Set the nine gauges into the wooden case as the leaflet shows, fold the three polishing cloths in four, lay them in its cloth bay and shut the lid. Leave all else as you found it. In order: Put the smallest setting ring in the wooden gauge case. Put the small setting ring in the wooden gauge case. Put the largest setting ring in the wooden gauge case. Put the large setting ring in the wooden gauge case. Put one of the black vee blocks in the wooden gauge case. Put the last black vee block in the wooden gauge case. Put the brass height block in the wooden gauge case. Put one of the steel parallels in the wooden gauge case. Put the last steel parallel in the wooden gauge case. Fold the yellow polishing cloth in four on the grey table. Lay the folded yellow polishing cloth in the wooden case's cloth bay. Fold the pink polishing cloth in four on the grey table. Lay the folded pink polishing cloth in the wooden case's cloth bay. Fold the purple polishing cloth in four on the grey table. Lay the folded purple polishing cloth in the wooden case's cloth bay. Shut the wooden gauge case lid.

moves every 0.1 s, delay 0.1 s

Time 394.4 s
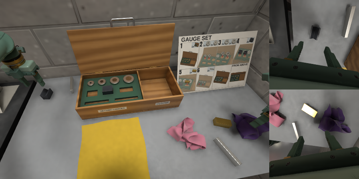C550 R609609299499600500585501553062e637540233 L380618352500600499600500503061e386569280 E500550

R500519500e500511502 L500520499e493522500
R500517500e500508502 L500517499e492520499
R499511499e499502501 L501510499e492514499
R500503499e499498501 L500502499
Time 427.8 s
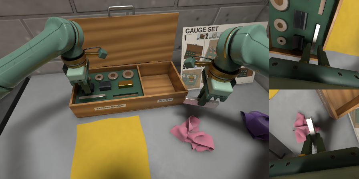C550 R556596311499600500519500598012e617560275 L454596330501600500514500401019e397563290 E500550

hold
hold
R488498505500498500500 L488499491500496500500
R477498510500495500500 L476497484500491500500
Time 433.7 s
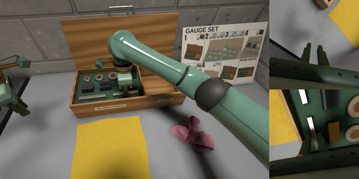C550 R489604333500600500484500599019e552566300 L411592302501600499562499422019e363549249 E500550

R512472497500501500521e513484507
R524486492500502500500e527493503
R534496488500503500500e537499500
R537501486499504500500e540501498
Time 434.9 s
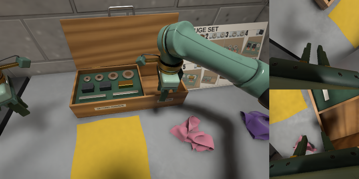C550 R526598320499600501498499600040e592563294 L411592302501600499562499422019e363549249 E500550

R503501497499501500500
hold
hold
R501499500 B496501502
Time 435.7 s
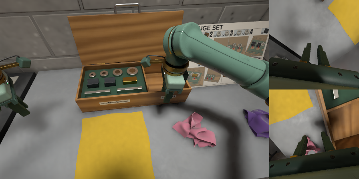C550 R527598319499600500499500600040e593563293 L411592302501600499562499422019e363549248 E500550

B445511536
B449510533
B458508527
B471506519
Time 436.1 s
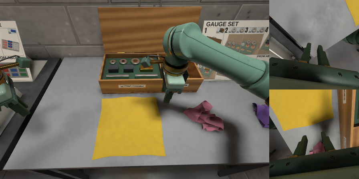C550 R527598319500600500499500600040e594563295 L411592303501600499562499422019e364549252 E500550

B486503509
hold
hold
hold
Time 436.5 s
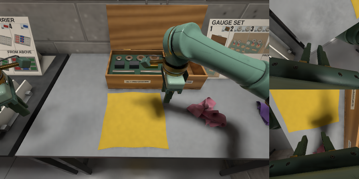C550 R527598319499600500499500600040e592563293 L411592302501600499562499422019e363549248 E500550

hold
hold
hold
R500499500 L500499500
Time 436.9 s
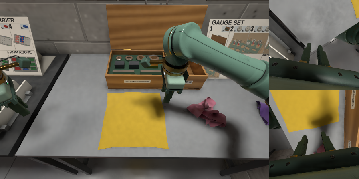C550 R527598319499600500499500600040e593563294 L411592302501600499562499422019e363549249 E500550

R500494499e505480501 L500494499e500494499
R500485499501500500500e508458501 L500486499e500486498
R500476500e507446499 L500478499501500500500e501479498
R500472499e504446497 L500473499e501477498
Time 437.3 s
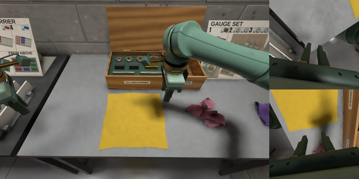C550 R527597320500600501499499600040e595553296 L411591304501600500562499422019e363548250 E500550

R500472500e502452496 L500473499e502476499
R500477500e501461495 L501477499e502477499
R500478500e500464495 L501479500e501477499
R500479500e500465495 L500479500e501477499
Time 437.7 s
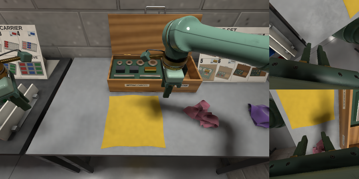C550 R527597324500600500499500600040e595544297 L411591307501600500562499422019e364548253 E500550

R500482500e499468496 L500482500500500500500e501479499
Re499478497 L500491500e501486499
hold
hold
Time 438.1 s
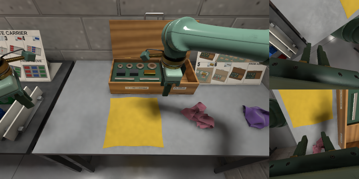C550 R527599326500600500499500600040e595541298 L411593310501600499562499422019e365548255 E500550

hold
L500499500500500500500
L500499499
hold
hold
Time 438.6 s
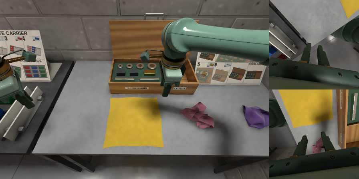C550 R527598326500600500499500600040e595541298 L411592309501600499562499422019e365548254 E500550

hold
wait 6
R499514487 L515511496500506500521
R499530474 L530523492500513500500
R501538468500501500500 L538529491500516500500
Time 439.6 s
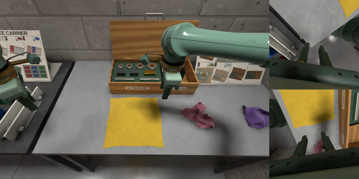C550 R527604321500600500499500600040e596544298 L417597308501600499555499417040e366551257 E500550

R501537468 L538528491500516500500
R500537469 L537528491500516499500
R500537468 L537529490500516499500
R500536470500501500500 L537529491500515499500
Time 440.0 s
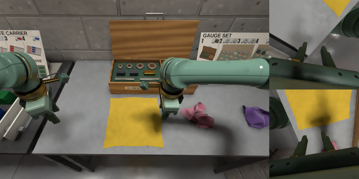C550 R527620308500600500499500600040e598554295 L433610304501600499535498406040e372560265 E500550

R500533474 L537528491500515499500
R500531480 L538528490501516499500
R500528486 L537528490501516500500
R500526491 L535528491501516500500
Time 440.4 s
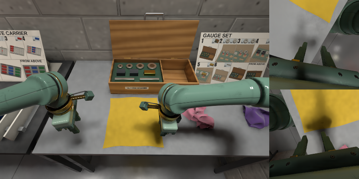C550 R527633299499600500500500600040e598563292 L448622301501600499513499401040e381571272 E500550

R500524494 L533527493500514499500
R500523496 L528525495500509499500
R500522496 L524524496
R500514497 L521524496
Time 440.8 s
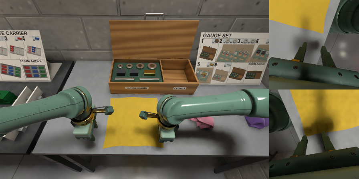C550 R526643297499600500500500600040e597570290 L461633298501600498499498400040e391582276 E500550

L519523497e518521497
L518523498
L516521498
L510513498
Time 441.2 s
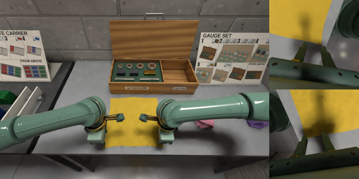C550 R526645297499600500500500600040e597570290 L469644297501600498499498400040e399589275 E500550

L504504499
hold
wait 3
R499500500
hold
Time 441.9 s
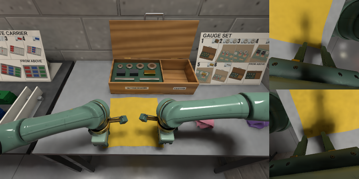C550 R526645297499600500500500600040e597570290 L469644297501600499499499400040e399590275 E500550

hold
hold
R500505497 L499505500
R499511495 L498510500
R499514494 L498513500
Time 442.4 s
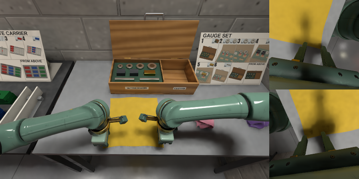C550 R526646296499600500500500600040e596572289 L469645297501600499499499400040e399591274 E500550

R500514495 L499512500
R500510497 L500510499
R500507498 L500506499
R500505499 L500504500
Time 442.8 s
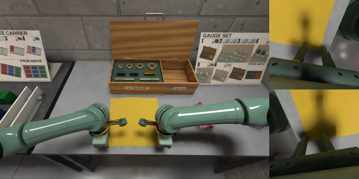C550 R526651295499600500501500600040e596575288 L468650297501600499499499400040e400593272 E500550

R500504500 L500504500
hold
hold
hold
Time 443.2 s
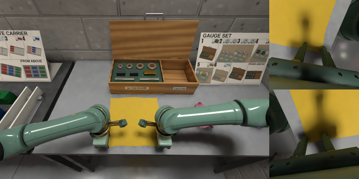C550 R526652295499600500500500600040e596575288 L468652297501600499499499400040e400593272 E500550

L500502500
L500503500
hold
hold
R500503500500500500494 L500502500500500500494
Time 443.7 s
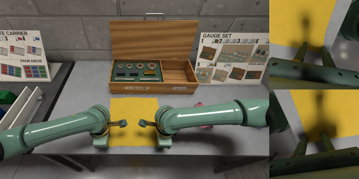C550 R526652295499600500500500600040e595575289 L468652297501600499499499400040e400593272 E500550

hold
L500502499
L500502499499500500500
R500503500500500500495 L500502499499500500495
